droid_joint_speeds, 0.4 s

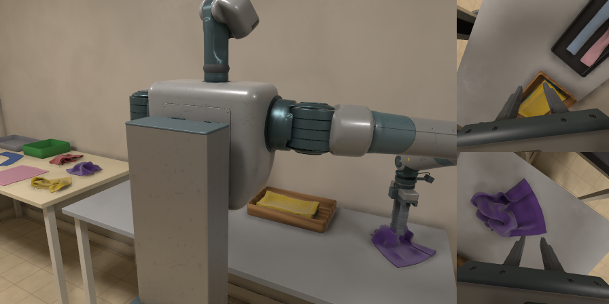R joints 83 61 -109 92 -95 65 -80, 577 -464 927, -1 0 -100, -93 -38 1, 40. L joints 88 39 -100 99 -88 71 14, 619 167 1034, 0 -17 -99, 71 69 -12, 55. Torso joints 860. Base. Camera -666 -417 1532, 85 45 -28, 47 -88 1

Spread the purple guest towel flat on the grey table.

[-0.18, 0.00, -0.04, -0.09, -0.08, -0.21, 0.55, 0.69, 0.00, 0.00, 0.00, 0.00, 0.00, 0.00, 0.00, 0.57, 0.001, 0.000, 0.000, 0.000]
